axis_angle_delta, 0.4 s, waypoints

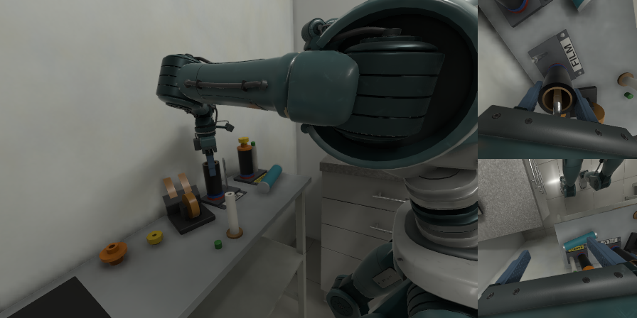R 304 -284 317, 0 0 -100, 0 100 0, 110. L 554 15 119, 1 0 -100, -76 65 0, 57. Base. Camera 15 519 385, 60 -74 -31, -79 -60 -11

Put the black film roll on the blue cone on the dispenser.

right position: 0.0 0.0 0.0
left position: 0.0 0.0 -0.7; rotation: -0.50 -0.84 -0.20 0.1; gripper: 7.0
base: 0.0 0.0 0.0
